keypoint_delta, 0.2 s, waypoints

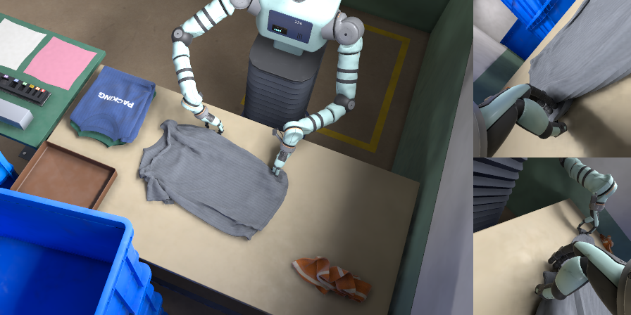R -16 1854 1137, 0 100 0, 91 0 -41, 43, tips 13 12 104, 18 67 105, 3 67 105. L 265 1852 938, 0 100 0, 38 0 93, 28, tips 13 -19 105, 18 -60 105, 3 -60 105. Base. Camera 2671, 4 88 47, 100 -5 0

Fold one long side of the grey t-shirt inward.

R499500501496500502504500498t500500500i500500500m500500500 L502500501498500495500499504t499500500i500500500 B500500500
